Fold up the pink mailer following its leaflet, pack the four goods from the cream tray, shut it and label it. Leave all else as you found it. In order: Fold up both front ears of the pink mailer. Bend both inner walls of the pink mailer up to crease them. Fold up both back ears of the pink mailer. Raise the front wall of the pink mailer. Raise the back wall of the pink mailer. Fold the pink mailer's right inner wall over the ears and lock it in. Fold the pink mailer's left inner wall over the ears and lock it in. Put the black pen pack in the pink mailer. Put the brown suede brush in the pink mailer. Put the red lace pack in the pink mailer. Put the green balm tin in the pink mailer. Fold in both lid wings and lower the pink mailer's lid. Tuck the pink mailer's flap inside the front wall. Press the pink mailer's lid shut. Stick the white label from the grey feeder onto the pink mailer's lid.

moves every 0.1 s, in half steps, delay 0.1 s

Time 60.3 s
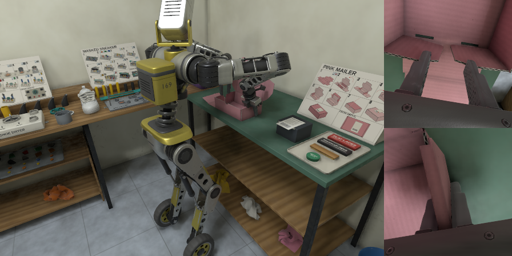C529 R579662565532592521554500416009e581572496 L540645610500600500413500450044e476568633

L500502500
L502504502500498500500
L502506502498492500500
L503514504498490500500
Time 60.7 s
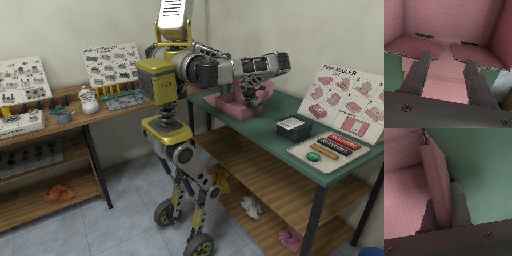C529 R579662565533592521554500416009e581572496 L540645610500600500414500449044e476568633

L502526502e507506497
L500532500
L498536500
L496538501500500502494
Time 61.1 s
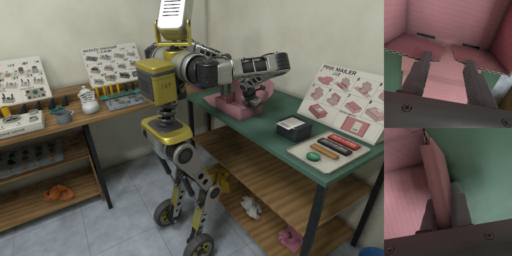C529 R579662565532592520553500415009e581572496 L541646610501600500416501446042e476568633

hold
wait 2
L496530499498502502500
hold
L496530501498502502493
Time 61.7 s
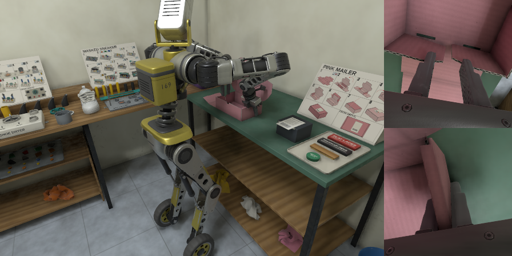C529 R579662565532592520553500415009e581572496 L541647610502600500416501446033e476569633

hold
L498528502
L498528502500500502500
hold
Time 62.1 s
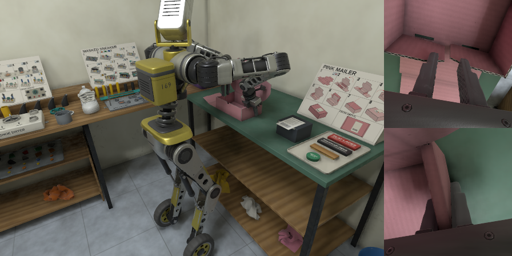C529 R579662565532592520553500415009e581572496 L541647610501600499416500446026e476569633

hold
R502514502
R502522502
R502532502
R502538502
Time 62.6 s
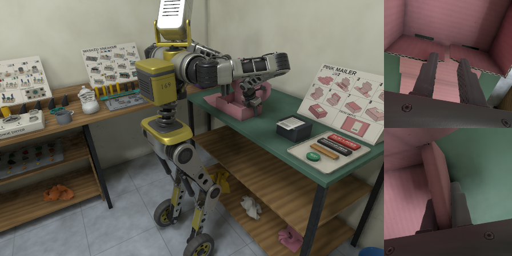C529 R579662565532592520553500415009e581572496 L541647610501600499416500446026e477569633

R502540502
R502540500502498498504
hold
hold
hold
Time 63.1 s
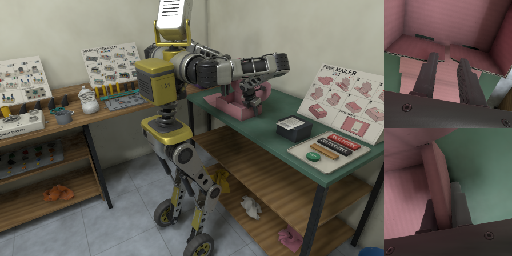C529 R579662565533592521553500415009e581573496 L541647610501600500416501446026e477569633

hold
hold
R502542502502500498507
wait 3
R502542500502498498511
hold
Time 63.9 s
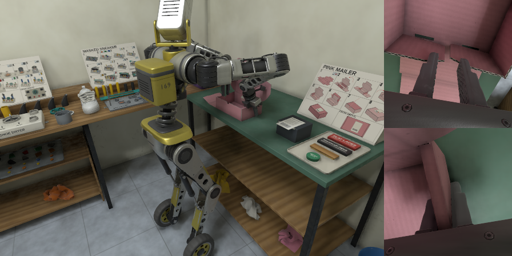C529 R579662565533592521553500415009e581573496 L541647610501600500416501446026e477569633

R502540500499500496526
hold
hold
hold
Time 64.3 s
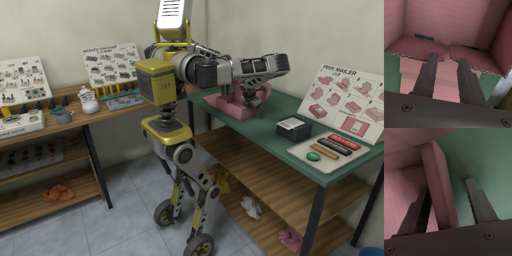C529 R579662565532592521554501416045e581573496 L541647610501600500416501446026e477569633

hold
hold
hold
hold
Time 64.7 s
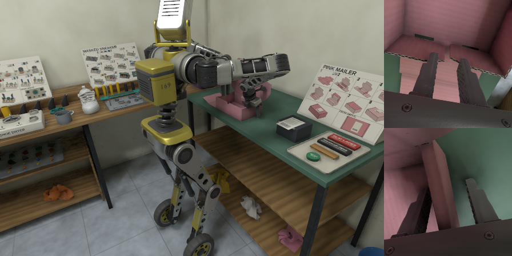C529 R579662565532592522554501416046e581573496 L541647610501600500416501446026e477569633

R504540499501502494488 L498526502
R504540499501502494472 L498524502
L498522502
R506540497497502493481
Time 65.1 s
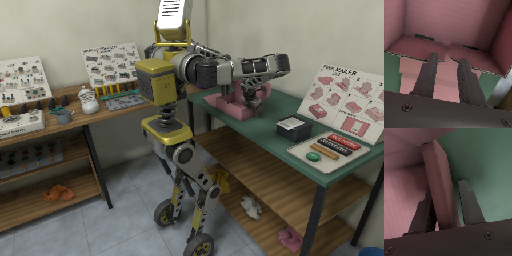C529 R579662565530592523554503416019e581573495 L541647610501600500416500446026e477569633

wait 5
R506540497498502492500
hold
hold
R507540495
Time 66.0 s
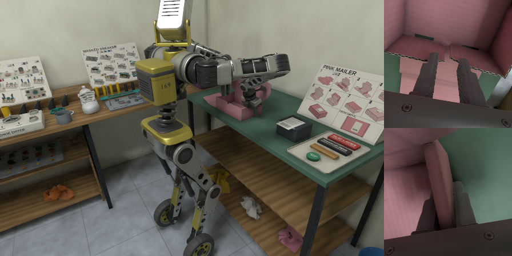C529 R579662565531592523554502416015e581573496 L541647610501600500416501446026e477569633

R509540492496502491500
R510540490
R510540488494502489500
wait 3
R510534488
R512530488e496506513
R512524488e496504513
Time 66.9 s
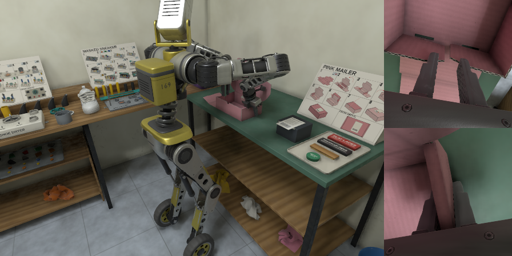C529 R579662565531592522555501416014e581573496 L541647610501600499416500446026e477569633

R512520488
R508516490 L498520502
R508512490
R508510490
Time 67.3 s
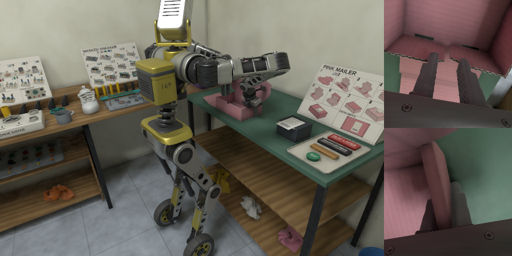C529 R579662565532593520554500416009e581572497 L541647610500600499416500446026e476569633

hold
hold
R503506495503500493500
R500502498505502493510 L498522502500500500506
R498502502505500493503
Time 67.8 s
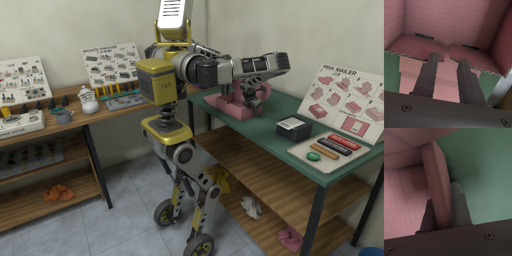C529 R579662564532593520553500415009e581572496 L541647610500600499416500446026e477569633

hold
L496522501
R500506500
R502498502504500491500
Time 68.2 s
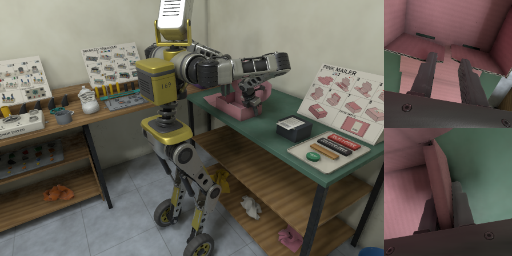C529 R579661564534592521553500415012e581572496 L541647610501600499416501446029e476569633

R507488505509500484500
R507490505508500488500
hold
R502500502502500498500
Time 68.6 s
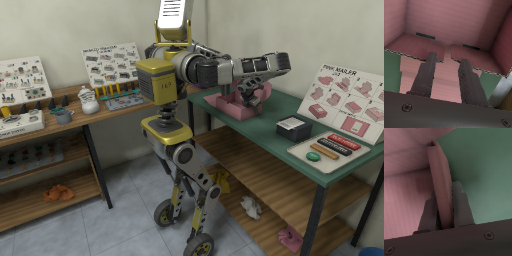C529 R580660565540588525553500415012e581572496 L541647610501600499416501446029e476569633

R500502502500500498494
hold
hold
hold
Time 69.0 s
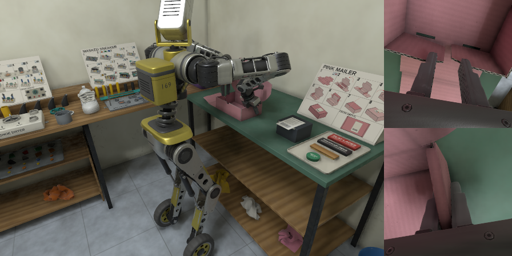C529 R580659565542587525552500415009e581572496 L541647610501600499416501446029e476569633

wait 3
R498510502
R498518502
R498526502
R498534502
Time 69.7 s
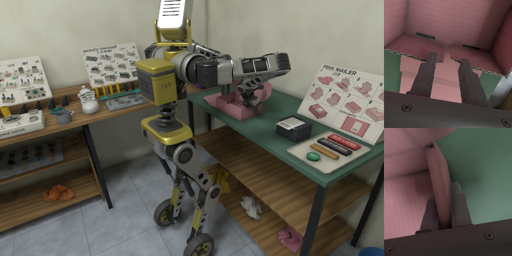C529 R580660565542587525552500415009e581572496 L541647610502600500416501446029e476569633

R498542502
R498548502
R498546502500498502504
hold
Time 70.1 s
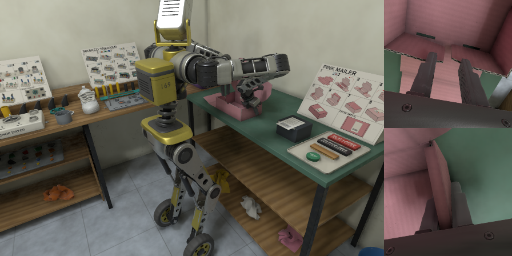C529 R580661565542587525552499415010e581573496 L541647610502600500416502446030e476569633

hold
hold
hold
R501532504e498510509 L496516501
R500524502e499508504 L496504503
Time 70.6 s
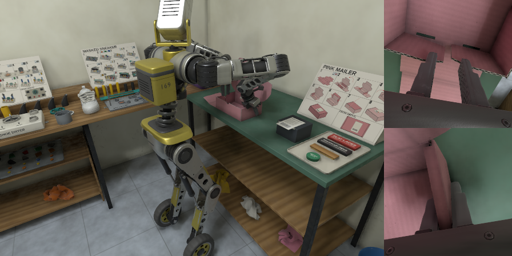C529 R580661565541588525552500415009e581573496 L541647610502600500416501446029e476569633

R501522504 L491474508501496504500
L485448517500486502497
L473460542500458500500
L460492565498432500471e445490521
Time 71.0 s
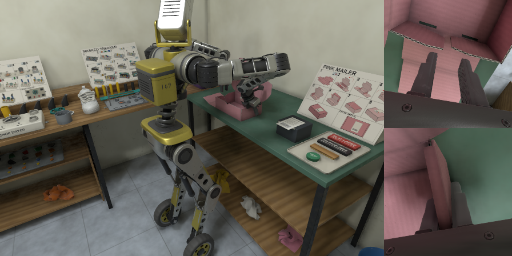C529 R580661565541588524552500415009e581572496 L538640613501600500421501439028e473566634

L455514574498416500500e447498518
R500522502 L459524573500410502500e452502513
L461532573500410502500
L463532574500412500500
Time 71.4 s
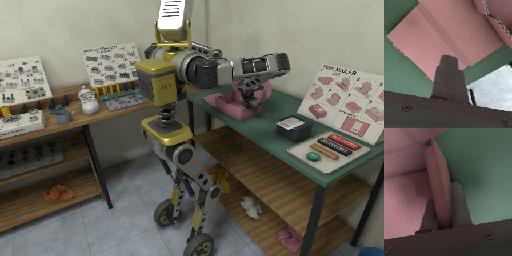C529 R580661565541588524552499415009e581573496 L528643629500600500474500403000e462565638

L461534573498414500500
L463538570498418500500e469512506
L472546556500432502500
L486556541500450502500
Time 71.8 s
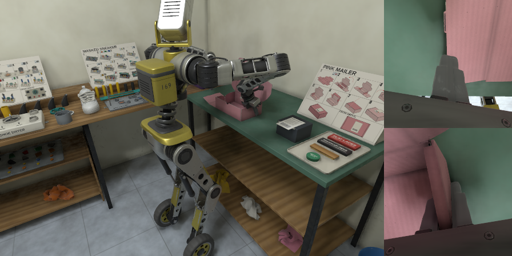C529 R580661565541588524552500415009e581573496 L520650644501600499537499407000e453569640

L498564521500474500500
L507560507500492500500
L508536500
hold
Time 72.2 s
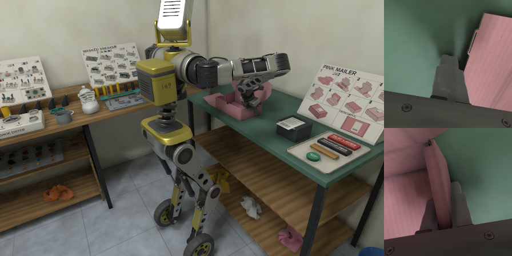C529 R580661565541588524552500415009e581572496 L519663648500600499552499415000e455575640

L502502500
hold
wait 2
L502504502
hold
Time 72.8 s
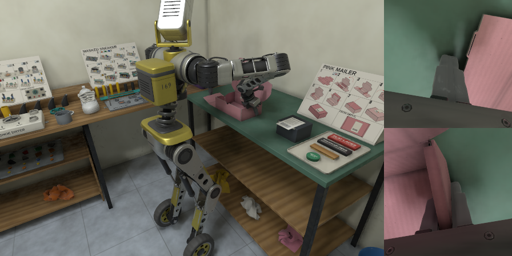C529 R580661565540588524552500415009e581572496 L520663647500600499552499415000e456575640

L502504502
hold
L502502502
hold
L503502495
L506504487500498500500
L509496482
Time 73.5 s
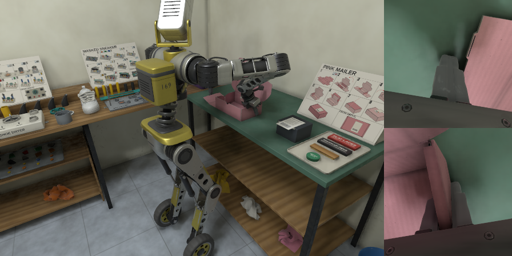C529 R580661565540588524552500415009e581572496 L520663647500600499552499415000e456575640

L509482484
L513468481
L517464474500500500500
L521462470489500494500e496484503
